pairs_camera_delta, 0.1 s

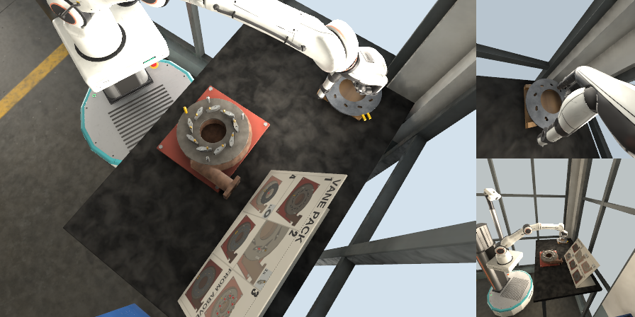R 317 -211 934, 1 32 95, 94 -32 10, 97, tips 22 -16 175, 21 143 178, 9 62 107, -14 57 99, -31 55 88. Base. Camera 881, 0 -32 -95

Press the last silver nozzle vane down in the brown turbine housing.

position x=-4 y=+0 z=-6 grip=-16 thumb thumb_x=+0 thumb_y=+16 thumb_z=+2 index index_x=+0 index_y=-7 index_z=+0 middle middle_x=+0 middle_y=+0 middle_z=-1 ring ring_x=+0 ring_y=+0 ring_z=-6 little little_x=+1 little_y=+1 little_z=-4 | base forward=+0 left=+0 turn_left=+0.0
